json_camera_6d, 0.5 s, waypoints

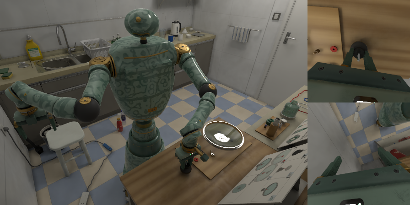R -522 135 799, 1 83 56, 89 -26 38, 110. L 157 300 838, 2 83 56, -89 27 -37, 31. Base. Camera 771, -1 -83 -56
{"right": {"position": [-0.522, 0.135, 0.799], "rotation": [-0.456, -0.493, 0.741, 0.890, -0.259, 0.375], "gripper": 0.110}, "left": {"position": [0.157, 0.300, 0.838], "rotation": [0.454, 0.496, -0.740, -0.891, 0.269, -0.366], "gripper": 0.031}, "base": [0.000, 0.000, 0.000]}

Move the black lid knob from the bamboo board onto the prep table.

{"right": {"position": [-0.522, 0.135, 0.799], "rotation": [-0.456, -0.493, 0.741, 0.890, -0.259, 0.375], "gripper": 0.110}, "left": {"position": [0.058, 0.320, 0.828], "rotation": [0.453, 0.494, -0.742, -0.891, 0.266, -0.368], "gripper": 0.027}, "base": [0.000, 0.000, 0.000]}
